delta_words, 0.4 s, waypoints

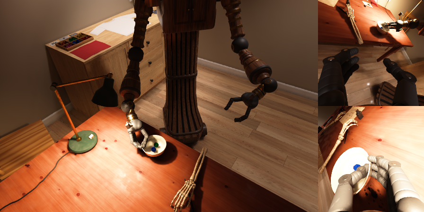R -143 908 714, 33 57 -76, -92 37 -12, 0, tips 0 -9 144, 23 2 144, 0 6 146, -23 3 146. L 340 798 821, -80 50 -32, -53 -36 77, 59, tips 0 40 145, 23 -38 147, 0 -38 147, -23 -38 147. Camera 955, -4 66 75, 100 6 0

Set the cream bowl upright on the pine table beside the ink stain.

R left 1 down 8 tipaway 0t500521488i500494497m500482491r500489494 L right 1 away 1 tipaway 0 open 1t500500500i500500500m500500500r500500500
